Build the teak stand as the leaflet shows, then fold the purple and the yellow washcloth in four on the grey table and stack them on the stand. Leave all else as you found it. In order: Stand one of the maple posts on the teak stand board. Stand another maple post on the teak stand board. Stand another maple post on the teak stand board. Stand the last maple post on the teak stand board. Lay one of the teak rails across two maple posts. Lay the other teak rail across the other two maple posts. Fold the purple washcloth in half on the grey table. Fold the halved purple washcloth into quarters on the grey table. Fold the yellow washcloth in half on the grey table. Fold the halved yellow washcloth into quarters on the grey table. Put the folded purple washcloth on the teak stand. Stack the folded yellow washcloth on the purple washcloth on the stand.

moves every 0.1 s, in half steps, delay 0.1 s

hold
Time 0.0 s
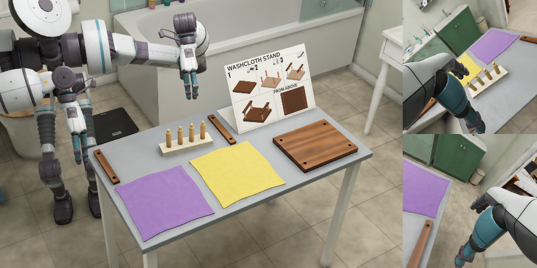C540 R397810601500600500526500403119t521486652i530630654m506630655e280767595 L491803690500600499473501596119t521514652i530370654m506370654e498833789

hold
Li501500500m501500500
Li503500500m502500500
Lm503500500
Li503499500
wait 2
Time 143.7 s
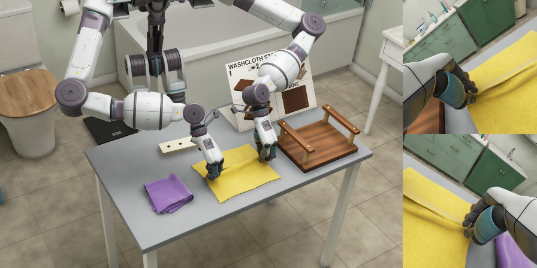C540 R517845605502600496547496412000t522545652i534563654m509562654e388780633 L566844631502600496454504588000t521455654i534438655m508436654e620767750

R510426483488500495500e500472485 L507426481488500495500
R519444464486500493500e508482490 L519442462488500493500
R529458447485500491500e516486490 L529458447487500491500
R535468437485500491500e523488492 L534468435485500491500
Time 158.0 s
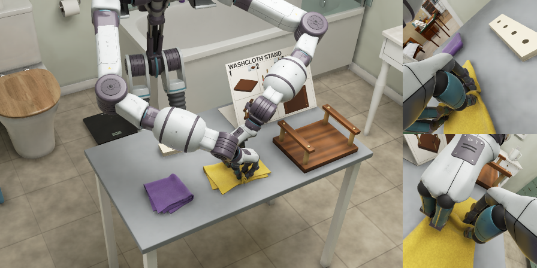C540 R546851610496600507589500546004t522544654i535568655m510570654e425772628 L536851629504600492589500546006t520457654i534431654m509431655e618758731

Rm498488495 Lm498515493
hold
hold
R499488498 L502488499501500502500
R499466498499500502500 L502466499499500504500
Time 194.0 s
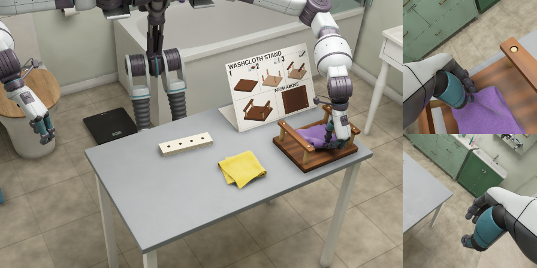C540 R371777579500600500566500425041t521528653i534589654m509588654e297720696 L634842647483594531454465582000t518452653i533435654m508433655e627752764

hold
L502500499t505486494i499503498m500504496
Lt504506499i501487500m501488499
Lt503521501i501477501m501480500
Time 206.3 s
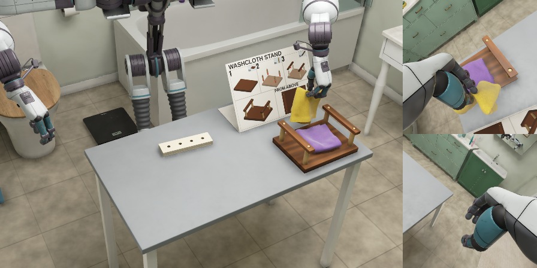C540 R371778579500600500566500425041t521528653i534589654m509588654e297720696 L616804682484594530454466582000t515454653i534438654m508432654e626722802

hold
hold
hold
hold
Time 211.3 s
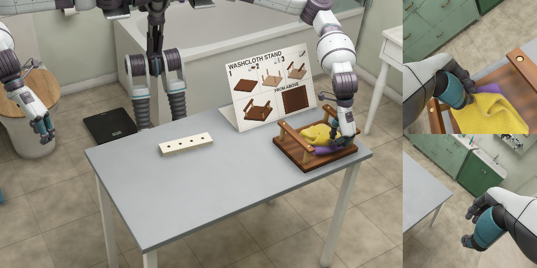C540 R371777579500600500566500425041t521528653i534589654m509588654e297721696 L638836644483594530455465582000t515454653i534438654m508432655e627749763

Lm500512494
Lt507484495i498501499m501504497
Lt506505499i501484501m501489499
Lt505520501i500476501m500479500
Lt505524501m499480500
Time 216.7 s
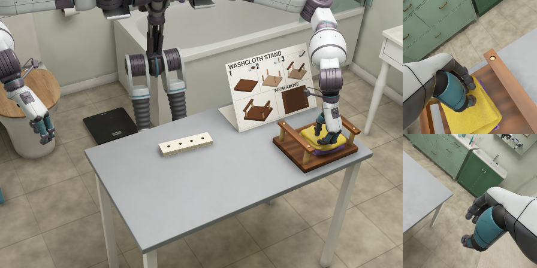C540 R371778579500600500566500425041t521528653i534589654m509588654e297721696 L624833646483594530454466582013t521459653i533425654m509425655e628748766

L509504473t500502500i500498501m500498500
L510500475t500504500i500497501m500496500e497502474
L508496475i500497500
L509478479m500498500
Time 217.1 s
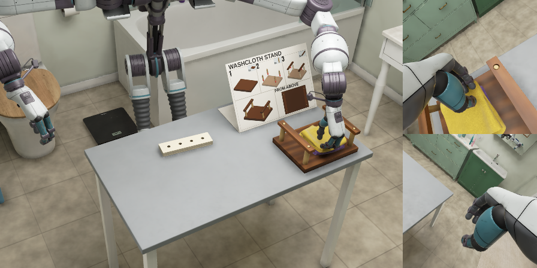C540 R371777579500600500566500425041t521528653i534589654m509588654e297721696 L626833641483594530454465582017t521461653i533423655m509423655e627750761

L507464488
L507448494t500504500i500496500m500496500
L505444505498500499500t500507500i500493500m500493500
L505442526493500496500t500510500i500490500m500490500
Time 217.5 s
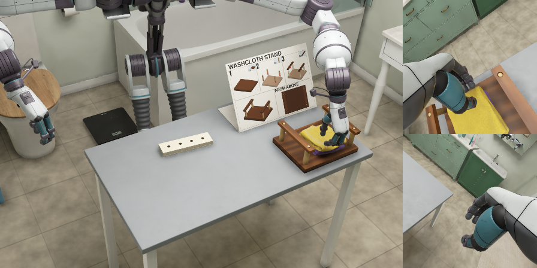C540 R371778579500600500566500425041t521528653i534589654m509588654e297720696 L628825638483594530454466582023t521464653i533420654m509420655e627749759

L506440552488500493500t500509500i500490500m500491500
L505436573483500490500
L505434581480500489500i500497500
L506434583480500489500
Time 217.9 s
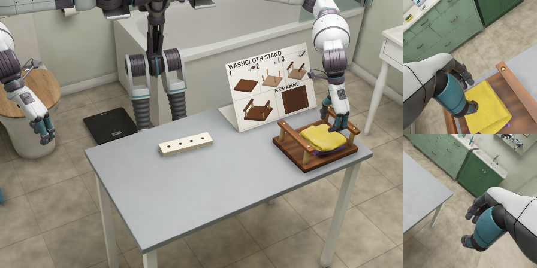C540 R372778579500600500566500425041t521528653i534589654m509588654e297720696 L629812649490597520452478585043t521474653i533409654m509410655e629740773

L505436581481500491500
L505438579481500493500
L504442576483500492500
L504454561488500493500
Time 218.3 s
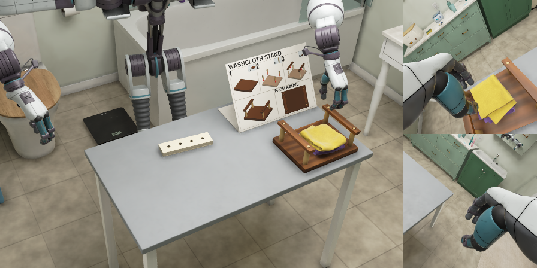C540 R371778579501600500566500425041t521528653i534589654m509588654e297720696 L631799666497600506451494587044t521474653i533409654m509409655e627725798

L503468543491500496500
L501486520496500499500
hold
hold
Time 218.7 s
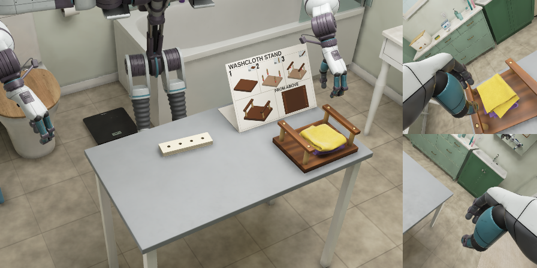C540 R371778579500600500566500425041t521528653i534589654m509588654e297720696 L631793673500600500451501587044t521474653i533409654m509409655e623714810

hold
hold
hold
hold
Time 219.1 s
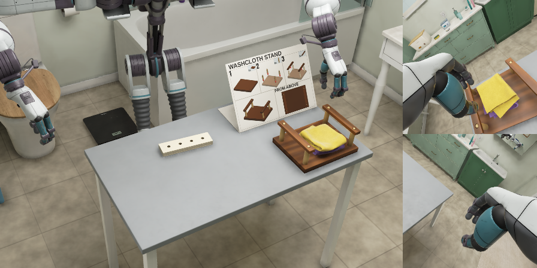C540 R371778579500600500566500425041t521528653i534589654m509588654e297720696 L631794673500600500451500587044t521474653i533409654m509409655e623715810

hold
hold
hold
hold
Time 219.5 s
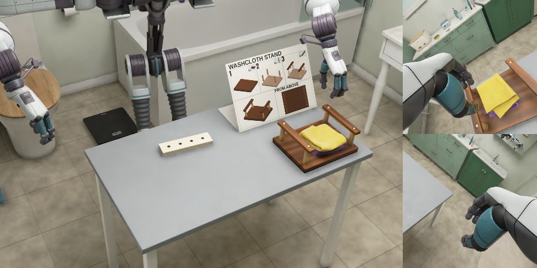C540 R371778579500600500566500425041t521528653i534589654m509588654e297720696 L631794673500600500451500587044t521474653i533409654m509409655e623715810

hold
hold
hold
hold
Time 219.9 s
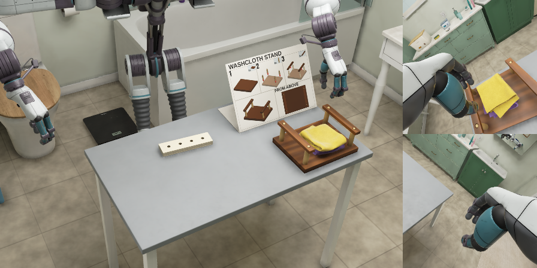C540 R371778579500600500566500425041t521528653i534589654m509588654e297720696 L631794673500600500451500587044t521474653i533409654m509409655e623715810

hold
hold
hold
hold
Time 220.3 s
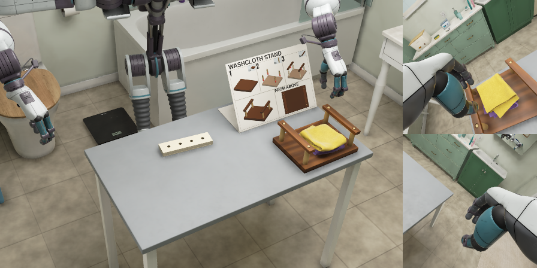C540 R371778579500600500566500425041t521528653i534589654m509588654e297720696 L631794673500600500451500587044t521474653i533409654m509409655e623715810

done
